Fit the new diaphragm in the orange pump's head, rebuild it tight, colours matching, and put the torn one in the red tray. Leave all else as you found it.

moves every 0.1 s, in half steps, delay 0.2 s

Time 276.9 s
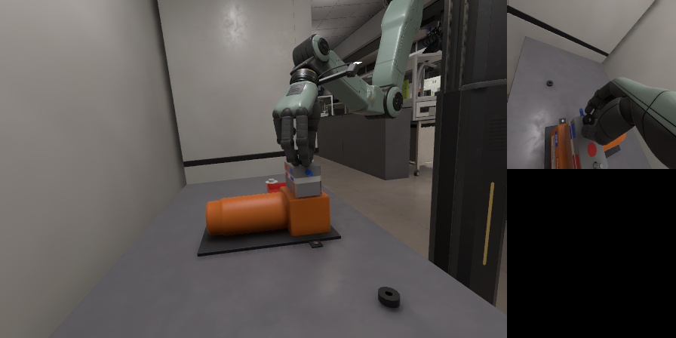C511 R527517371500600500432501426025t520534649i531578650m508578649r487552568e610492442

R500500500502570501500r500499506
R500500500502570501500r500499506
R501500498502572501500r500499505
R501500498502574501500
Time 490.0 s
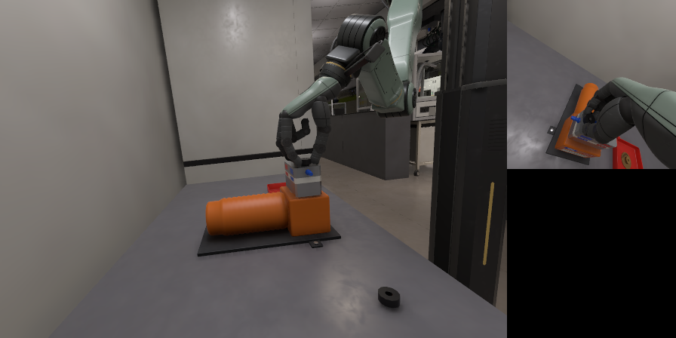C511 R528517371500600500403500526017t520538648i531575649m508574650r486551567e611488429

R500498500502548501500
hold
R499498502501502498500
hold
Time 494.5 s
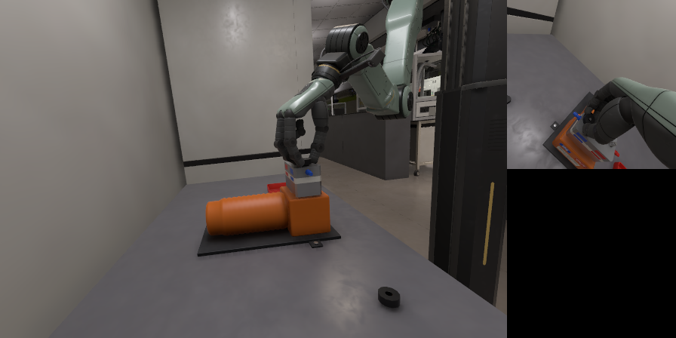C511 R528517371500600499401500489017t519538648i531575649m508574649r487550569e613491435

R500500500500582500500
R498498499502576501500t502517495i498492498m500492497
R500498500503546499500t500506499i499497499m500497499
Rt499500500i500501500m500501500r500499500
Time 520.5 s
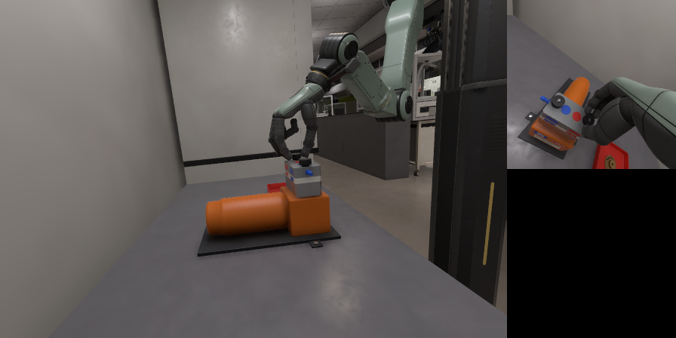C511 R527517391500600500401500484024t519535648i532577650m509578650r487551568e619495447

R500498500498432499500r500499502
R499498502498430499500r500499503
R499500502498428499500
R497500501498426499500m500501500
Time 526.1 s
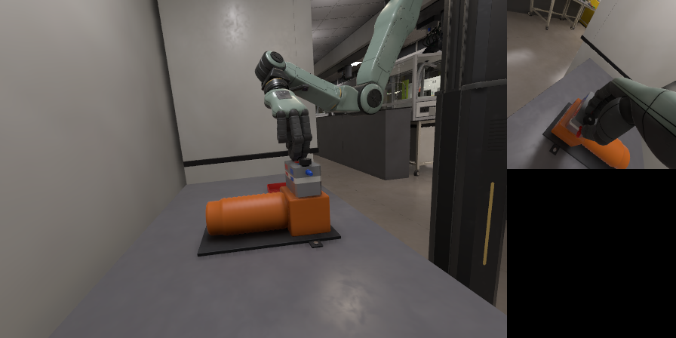C511 R526516391499600500526500404025t519535649i530579650m508578650r487549580e591484445

R502500501500562500500t501507498i500498499m500498499r500500499
R502500501500580500500t502517495i499494498m500494497r500500497
R502500501500584500500t504524492i499491497m499490495r500500496
R503500499500582500500i498490497m499489495
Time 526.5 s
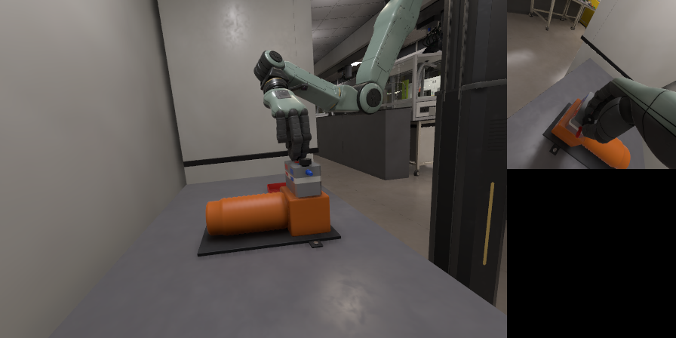C511 R526517391500600500499500400020t519537649i531576650m508576650r487549579e600489448

R501498498499578502500t504523492i498489497m499489495r500500497
R501498498501576503500r500500497
R501498498502572501500r500500497
R499498497500570500500i499489496r500501497
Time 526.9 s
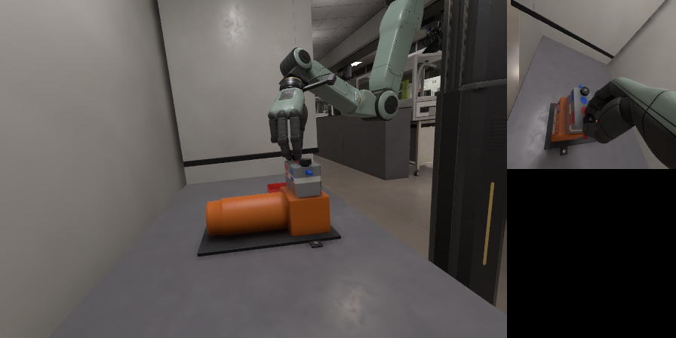C511 R526517391501600500442500418017t519539648i530576650m508575649r487549575e613494450

R499498497499570502500r500501497
R501498498501570503500
R499498497502572501500r500501497
R499498497502574501500
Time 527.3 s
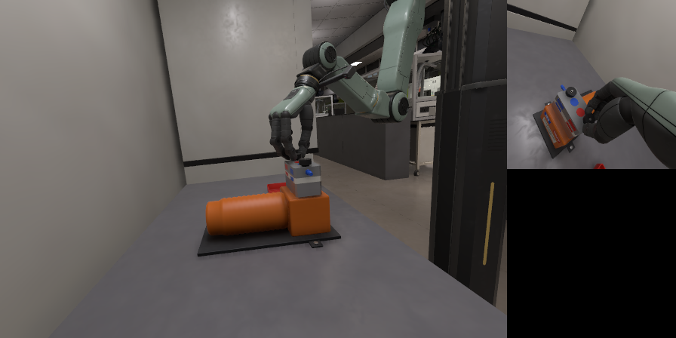C511 R527517391500600499409500459017t519539648i531575649m508575649r487550571e619495449

R499498497502574501500
R498498499502578501500r500501498
R498498499500580500500
R498498499500582500500
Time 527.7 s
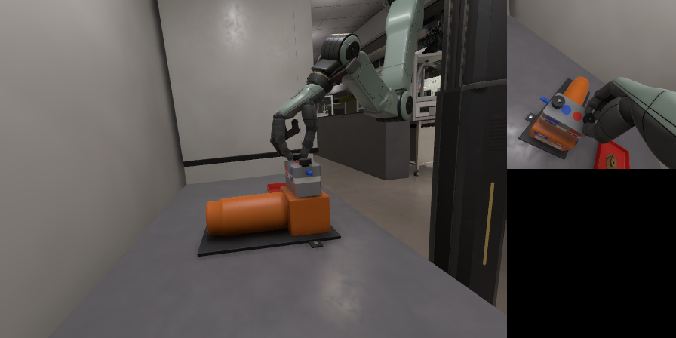C511 R527517391500600500401500514017t519539648i531576649m508575649r487551568e617493442

R498498499502568501500t502513496i499494498m500494498
R498498499503534499500t500501500i500499500m500499500r500500501
R497498501501506498500t500499500i500501500m500501500
R499498502500494500500i500501500
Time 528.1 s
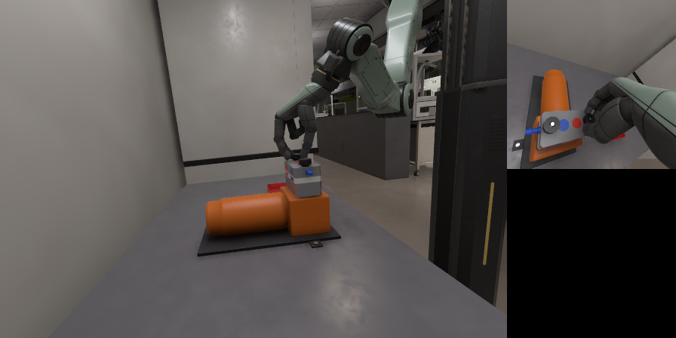C511 R527517391499600500421500562018t518538648i531576649m508575649r487551567e610489433

R499498502500476500500t501500500i500501500m500501500
R500500500500448500500i500502500m500501500
R500500500500426500500t500500499m500502500
R501500503500420500500i500501500
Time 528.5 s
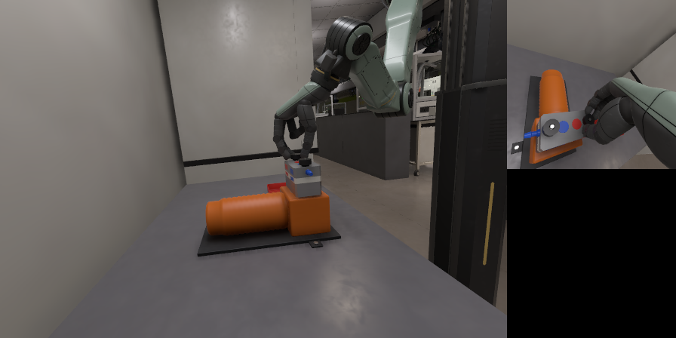C511 R526517391500600500414500551022t519536649i531577649m508576649r487551568e613491436

R501500503499422502500i500499500
R501500503499426502500i500498500
R499500502500428500500
R500500500498430499500m500499500
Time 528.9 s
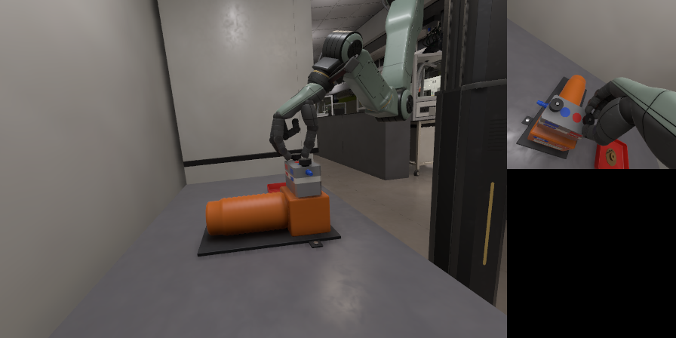C511 R527517391500600500400500495023t519535648i531578649m508578649r487551568e619495446

R500500500497432501500
R499500502497430501500t500501500
R499500502498430499500
R499500502498428499500
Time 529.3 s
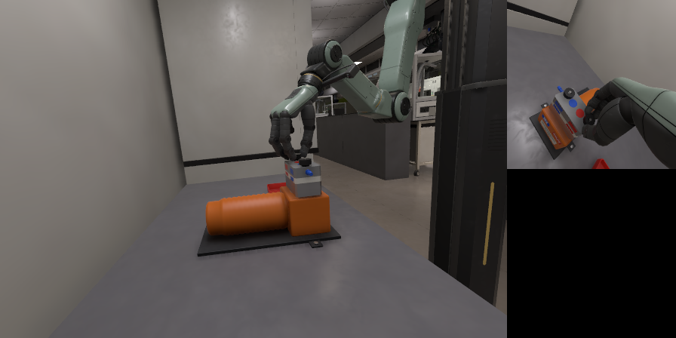C511 R527517391499600500417500444022t519535648i531577649m508577649r487551568e617495450

R498500499500424500500
R498500499501422498500
R499500502499420497500
R499500502499418497500
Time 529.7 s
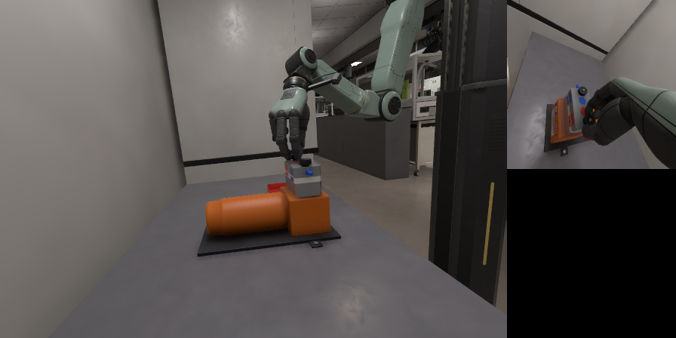C511 R526517391499600500460500408022t519535648i531577649m508577649r487551568e606492449

R497500501501418498500
R498498499501430498500t500501501i499499501m501501501r500497512
R500498500499462497500t500500501i499501500m501500500
R502498501498500499500t501509498i499496499m500495499r500498507
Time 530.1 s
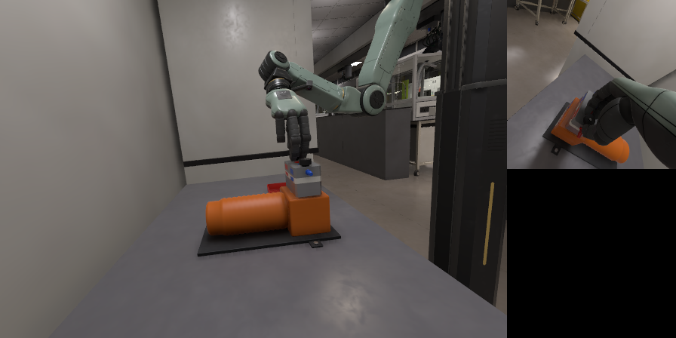C511 R526517391499600500520500402022t519536648i531577650m508577649r487551568e591485446

R502500501500542500500t502519494i499491497m499491496r500501498
R502500501500572500500t502515495i499492498m499493497r500500496
R503500499500584500500t502512496i499494498m500495498r500500496
R503498499500584500500t502514496i499492498m500494498r500500497
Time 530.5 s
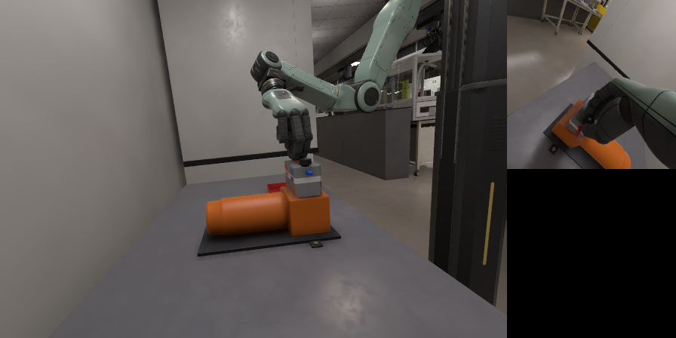C511 R526517391500600500509500400018t519538648i531576650m508575649r487549576e597488448

R501498498500580500500t503517494i499491497m500493497r500500497
R501498498499576502500t504520493i498490497m500491496r500501497
R501498498501574503500t504521493r500501497
R501498498502572501500t504522493i498489497m500490497r500501497
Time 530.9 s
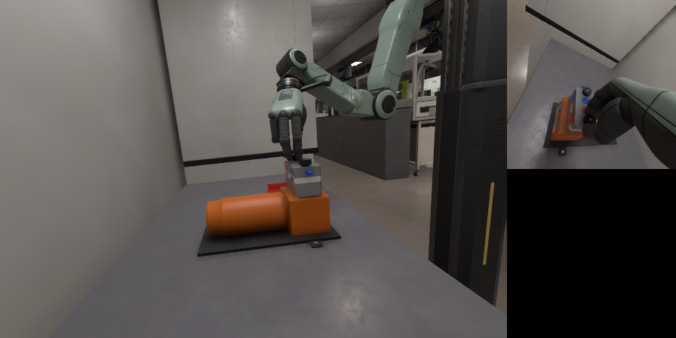C511 R526517391501600500449500414018t518538648i531575649m508575649r487549572e612493450

R501498498502570501500r500501497
R501498498501570503500m499490496
R501498498499570502500
R501498498500572500500r500501499
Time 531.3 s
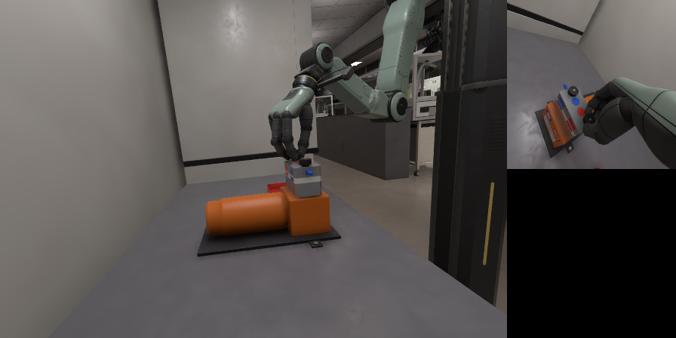C511 R526517391500600500412500452017t518538648i531575650m508574649r487550568e619495449

R499498497502574501500
R498498499502576501500
R498498499500578500500
R498498499501582498500
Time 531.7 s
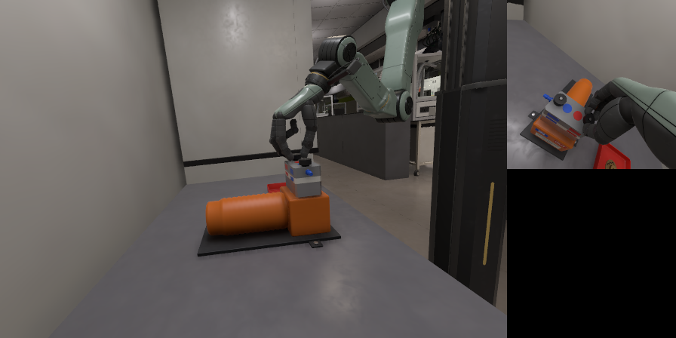C511 R527517391500600499400500505017t518538648i531575650m507574649r487551567e618494443

R498498499503582499500
R498498499503556499500
hold
R499498502500504500500
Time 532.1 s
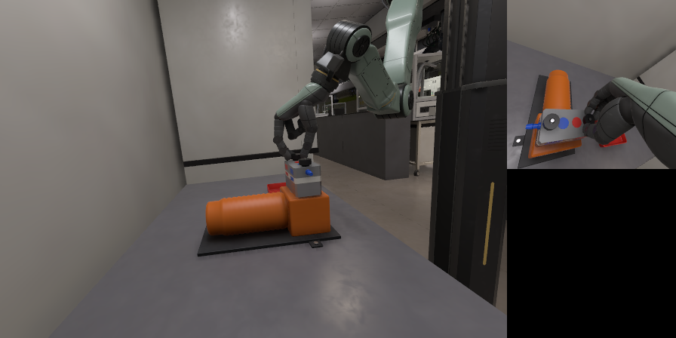C511 R527517391500600500420500560017t518538648i531575650m507574649r487551567e610489433

hold
Rt504520494i498490497m500492497
Rt502508498i499496499m500497499
R500498500500498500500t499500500i500501500m500501500
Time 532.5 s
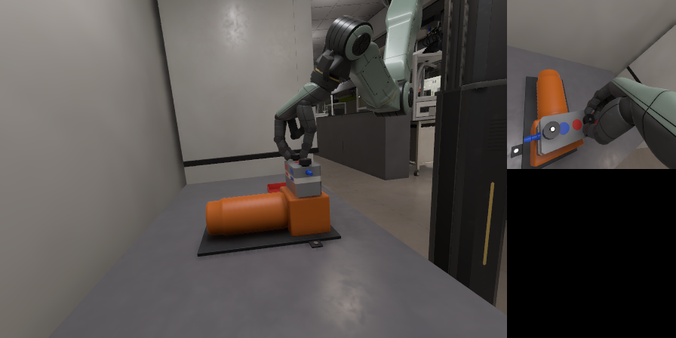C511 R527517391500600500423500563017t518538648i531575650m507574649r487551567e610489432

R500498500500494500500t500499500
R500500500500488500500i500501500m500501500
R499500502500466500500i500501500
R499500502500436500500t500500499i500501500m500501500
R501500503500422500500
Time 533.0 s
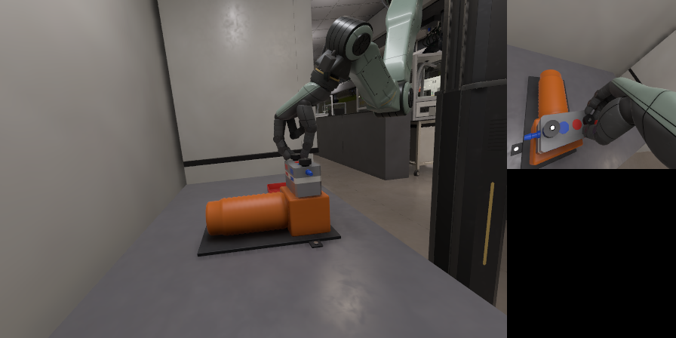C511 R526517391500600500418500557021t518536648i531576650m507576649r487551567e612490435

R502498504500420500500
R501498503499424502500
R500500500497426501500
R500502500498428499500
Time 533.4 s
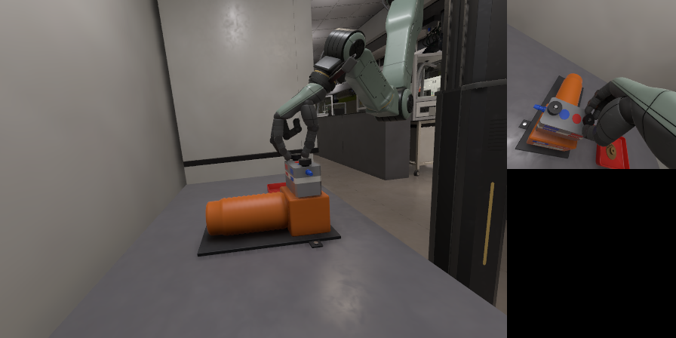C511 R527517391500600501400500503023t518535648i531577650m507576649r487551567e618494445

R500500500500430500500
R499500502498432499500
R499500502498432499500
R500500500498430499500
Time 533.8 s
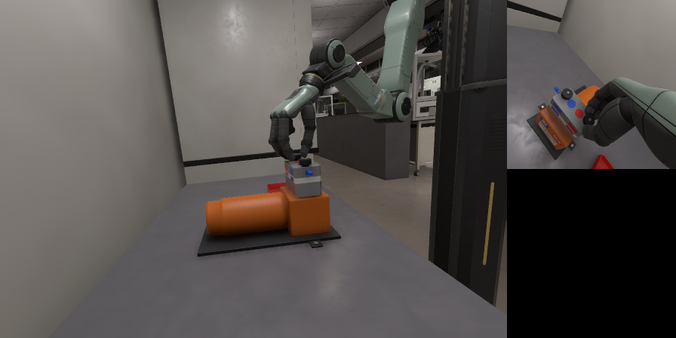C511 R527517391500600501413500451023t518535647i531577650m507577649r487551567e617495450

R500500500498426499500
R499500502498424499500
R499500502498422499500
R499500502500420500500
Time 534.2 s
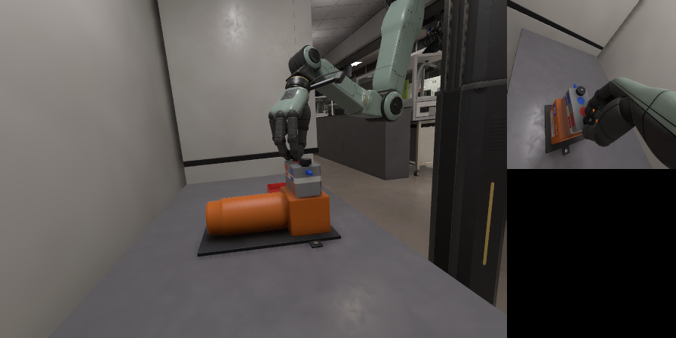C511 R527517391500600500452500412023t518535647i531577650m507577649r487551567e609492450

R500500500501418498500
R498500499501418498500t501497501m501501500r500499503
R498498499499440497500t501501501i500496500r500497513
R500498500t501502501i500495500
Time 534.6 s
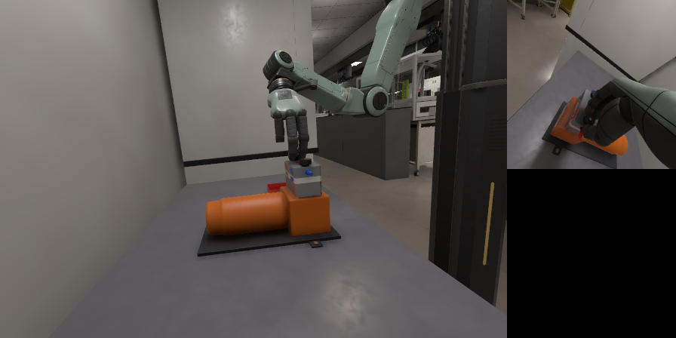C511 R526517391499600500512500401023t518535647i531577650m507577649r487551567e593486446

R502500501500518500500t501504500
R503500502502558501500t500501500i499499500r500500502
R502500501500578500500t501510497i499495498m500496499r500500498
R500500500500584500500t502519494i498491497m499491497r500500496
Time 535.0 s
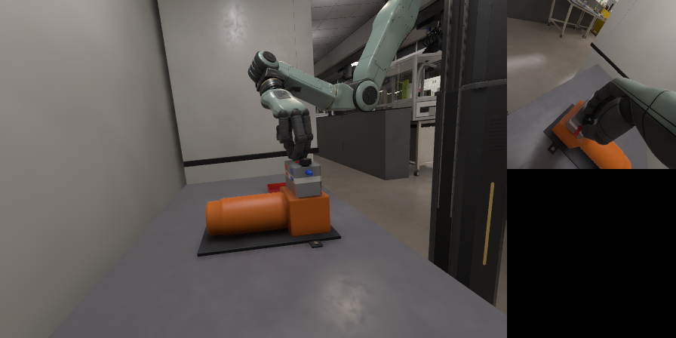C511 R526517391500600500518500402022t519535649i531575650m508578649r487548580e595487447

R500500500500582500500t503524492i498488496m499489496
R500500500499578502500r500500496
R498500499501574503500i498487496m500490496r500500497
R498500499502572501500r500500497
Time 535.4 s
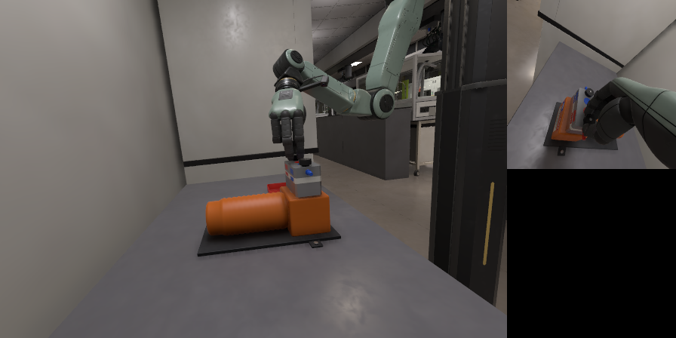C511 R527517391501600500456500410018t519538648i531574650m508576649r487548576e610493450

R498500499500570500500r500501497
R500500500500568500500r500501497
R499500502502568501500
R499500502502570501500t503523492r500501497
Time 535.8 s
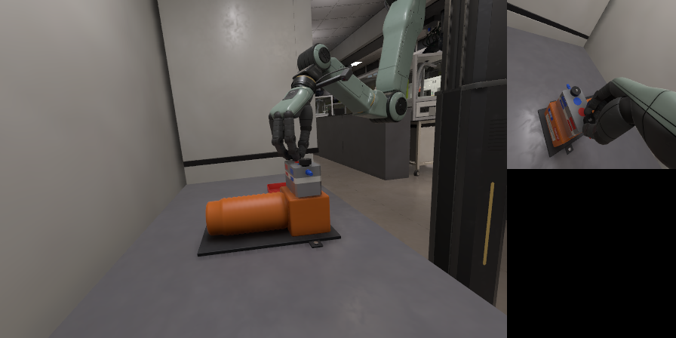C511 R527517391501600499416500446017t519538648i532573650m508575649r487549572e618495450

R499500502502572501500
R499500502500574500500
R499500502500576500500r500501498
R499500502502578501500
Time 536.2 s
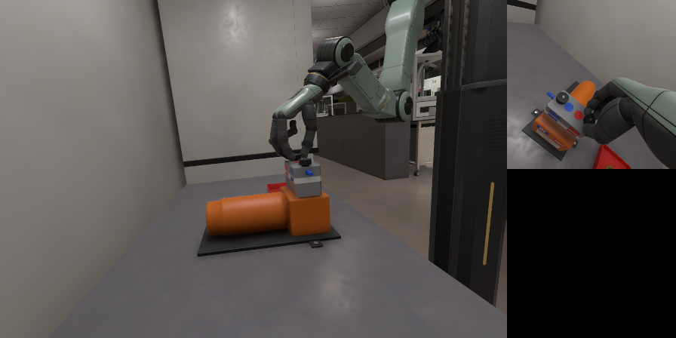C511 R527517391500600500400500497017t519538648i532573650m508576649r487550569e618494444

R499500502503582499500
R499498502501572498500t502515496i498492498m500494498
R501498503500538500500t500504499i499498499m500498499r500500501
Rt500499500i500501500m500501500
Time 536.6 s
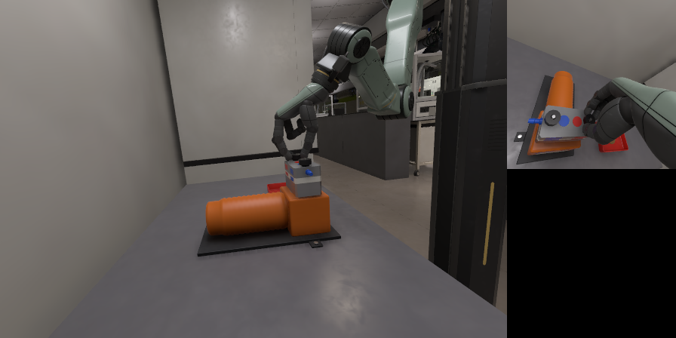C511 R526517390500600500416500554017t519538648i532573650m508576649r487551567e611490433

R501500503501494498500
R501500503501480498500i500501500m500501500
R501500503500452500500t500500499i500501500m500501500
R501500503500428500500t500499500i500501500m500502500
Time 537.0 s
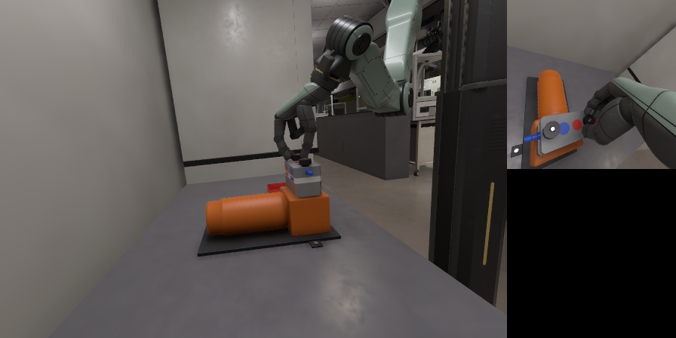C511 R526517391500600500420500560021t519535648i532575650m508577649r487551568e611490434

R501500503500420500500m500501500
R502500501497420501500t499500500
R500500500497422501500m500498500
R498498499499424502500
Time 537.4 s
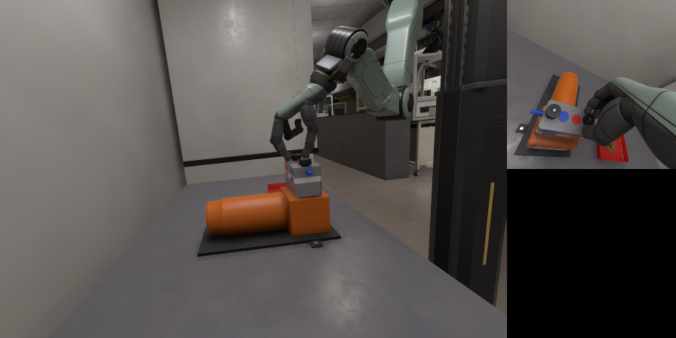C511 R527517391500600501401500513024t519534648i532577650m508578649r487551568e618494444

R501498498499428502500i500499499m500499500
R500498500497430501500
R499498502497430501500
R500498500497428501500
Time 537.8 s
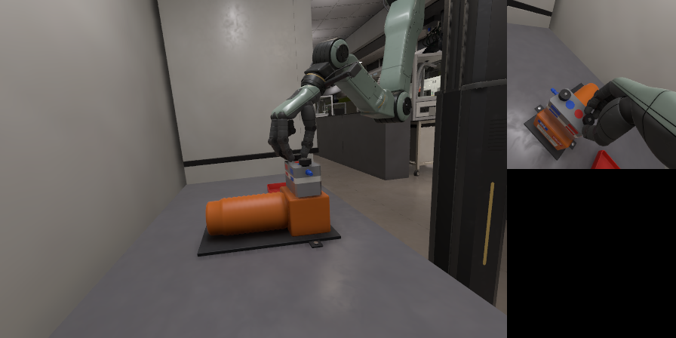C511 R527517391500600501409500459023t518535648i532576650m508577649r487551568e618495449

R500500500498428499500
R498500499498426499500
R498498499500422500500
R499498502500420500500
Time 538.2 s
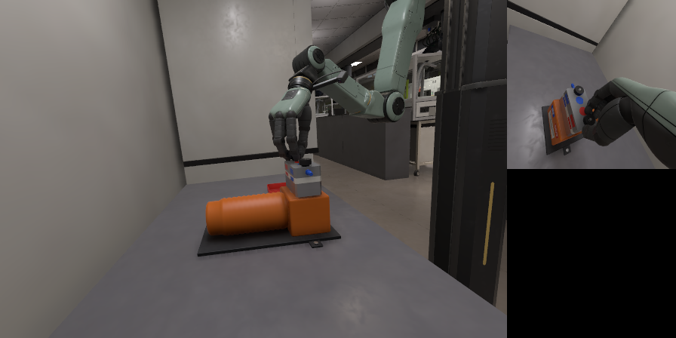C511 R526517391500600500444500417023t518535648i532576649m508577649r487551568e610493450

R499498502498420499500
R497500501499420497500
R497500501501424498500t501500501i499500501m500501501r500497512
R500498500500454500500t501503501i499497501
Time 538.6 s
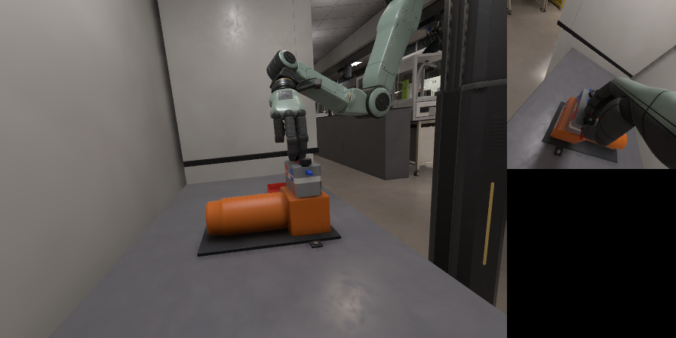C511 R526517391500600500502500400023t518535648i532576649m508577649r487551568e595487447

R501498498500492500500i499496500
R502500501501536498500t501501500i499498500m500499500
R502500501500568500500t501509497i499496498m500495498r500501499
R502500501500582500500t502517495i498492497m499492497r500500496
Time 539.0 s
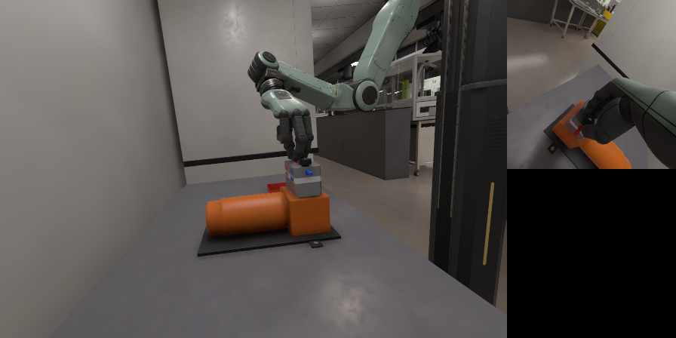C511 R526517391500600500525500403022t519535649i531575650m508578650r487548580e593485446

R500500500500584500500t503524492i498488496m499489496
R501498498499580502500i498488496m499489496r500500496
R500498500501576503500t503524492i498487496m500489496r500500497
R500498500502574501500r500500497
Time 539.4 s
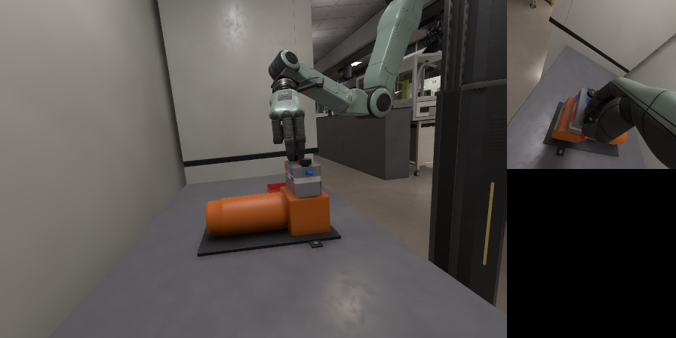C511 R526517391501600500465500406018t519538648i531574650m508575649r487548576e608492450

R500498500500570500500r500500497
R500498500499568502500r500501497
R500498500501570503500
R500498500502570501500t503522492i498489496m499491496r500501497
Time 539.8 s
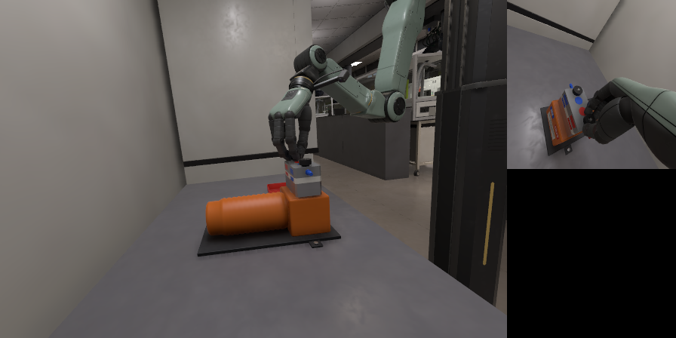C511 R527517391501600500421500439017t519538648i531574650m508575649r487548572e618495450

R500498500500570500500t503521493r500501497
R500498500500572500500t503520493
R500498500500574500500t503521493r500501498
R499498502501576498500r500502499
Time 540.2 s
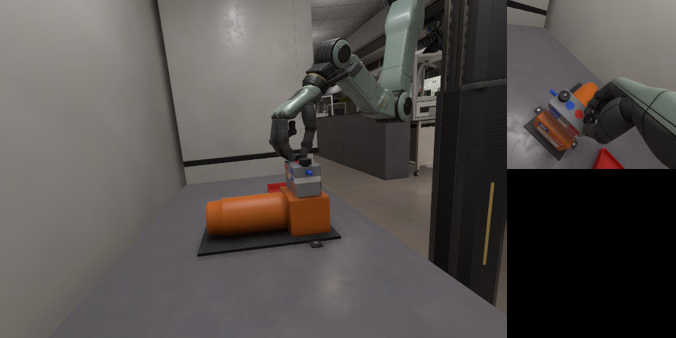C511 R527517391500600499401500489017t519538648i531574650m508575649r487550569e619495446

R499498502503580499500t503522492
R499498502502582501500
R499496502500560500500
R499496502501526498500t503523492i498488496m500490496
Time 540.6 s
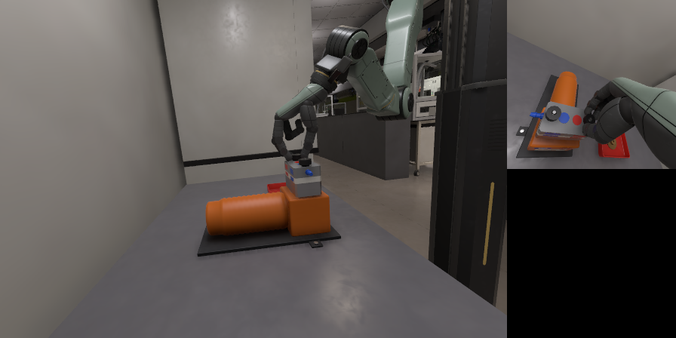C511 R527517391500600500412500547017t519538648i531574650m508575649r487552567e612491435

Rt503520494i498489497m500492497
R501496503500500500500t503518495i498491498m500493498
Rt503520494i498490497m500492497
Rt503521493i498489496
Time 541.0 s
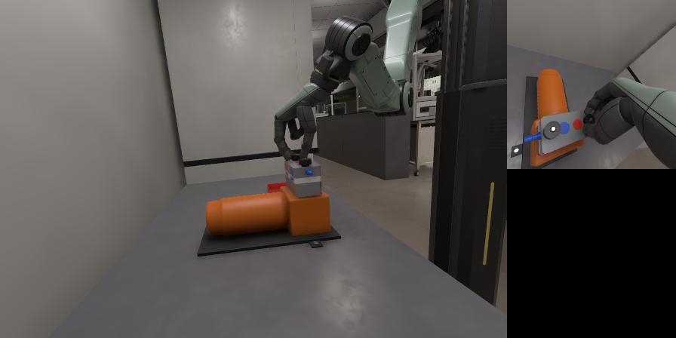C511 R526517391500600500423500563017t519538648i531574650m508575649r487552567e610489432

Rt501510497i499495498m500496498
R501498503500498500500t500499500i500501500m499500500
R501498503500494500500m500501500
R502498501500492500500i500501500m500501500
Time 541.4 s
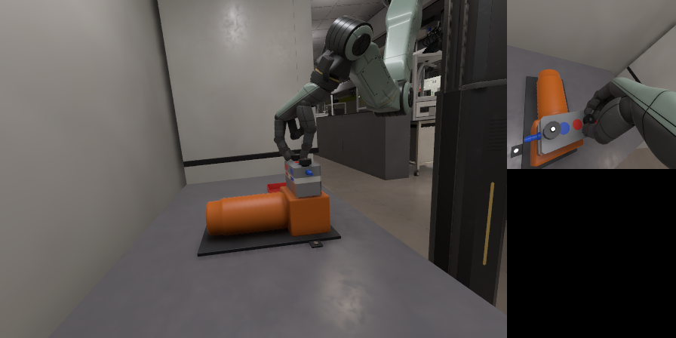C511 R526517391500600500422500563019t519537648i532574650m508575650r487552567e610489432

R502500501500472500500t500500499i500501500m500501500
R499500502500440500500t500499500i500501500m500502500
R499500502500424500500t500498500i500502500m500503500
R502498501500420500500m500502500
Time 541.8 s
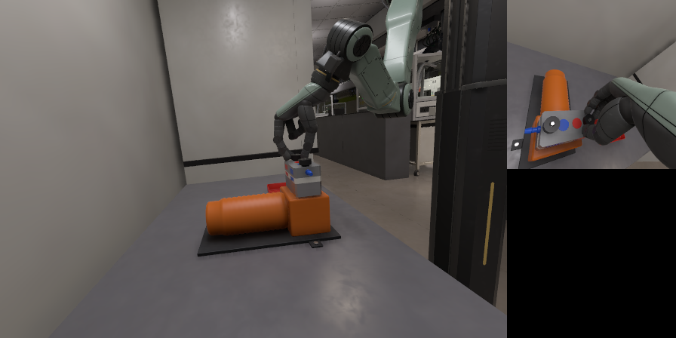C511 R526517391500600500409500542023t519535648i532576650m508577650r487552567e614492437

R502500501498422499500m500500499
R499500502497426501500i500501500m500499500r500498504
R499500502497428501500i499501500r500499506
R500500500497430501500m500500501r500499506
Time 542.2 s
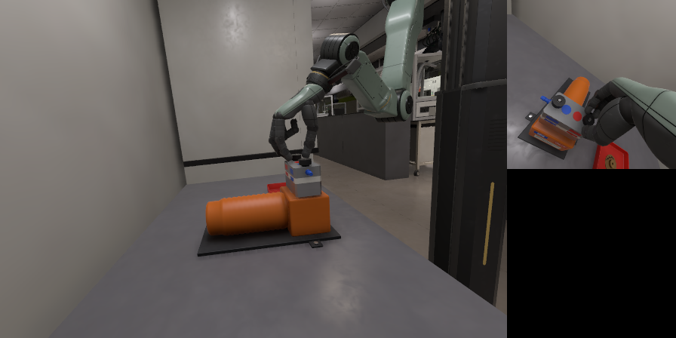C511 R526517391500600500401500485025t519534648i532578650m508578649r487551568e619495447

R500500500498432499500r500499507
R500500500500430500500
R500500500500430500500r500498505
R499500502498428499500
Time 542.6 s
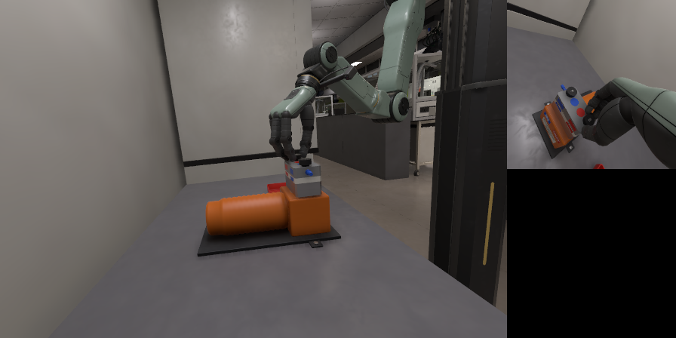C511 R527517391500600501423500436026t519534648i531579650m508578650r487550577e616495450

R499500502498424499500
R499500502498422499500
R498500499499420497500
R498500499501418498500
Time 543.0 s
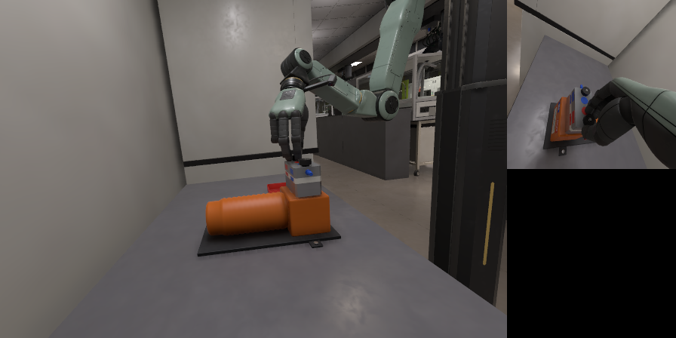C511 R526517391499600500470500405026t519534648i531579650m508578650r487548580e606492450

R498500499501418498500
R500498500499434497500t500503501i500496500m500496500
Rt500504501i500494500m500494500
R502498501501510498500t500505500
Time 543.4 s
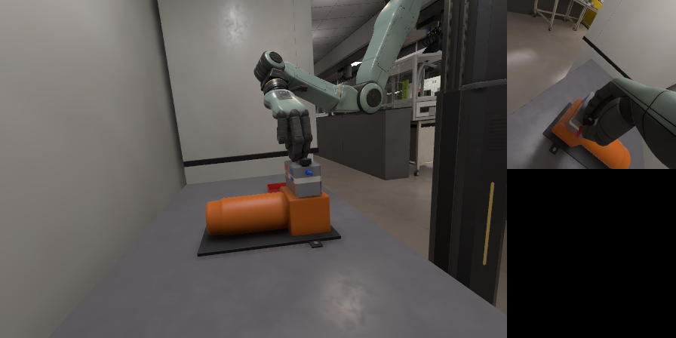C511 R526517391500600499527500404025t519534649i531578650m508578650r487548580e591484446

R502500501501550498500t501504499i500498499m500498499
R502500501500576500500t502513496i499495498m500495497r500501497
R502500501500584500500t503517494i499493497m500493496r500500496
R503500499500582500500t503515495
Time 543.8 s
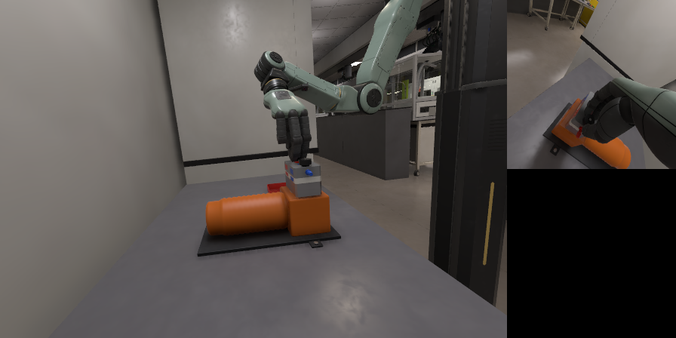C511 R526517391501600500498500400019t518537649i531575650m508575650r487548579e598488448

R503498499499580502500t503517495i498491497m499491496r500500497
R501498498501578503500t504521493i498490497m499489495r500500497
R501498498502574501500t505523492i498489496r500500497
R500496500499572502500t506524492i498488496m500488495r500501497
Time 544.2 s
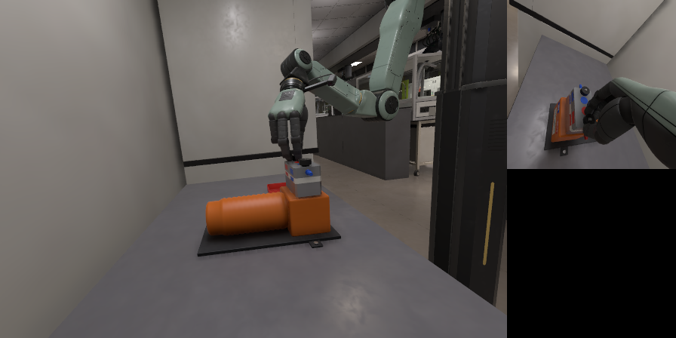C511 R526517391501600500441500419017t518538648i531574650m508575649r487549574e612494450

R500496500499570502500r500501497
R500498500502570501500r500501497
R500498500502572501500r500501497
R500496500502572501500
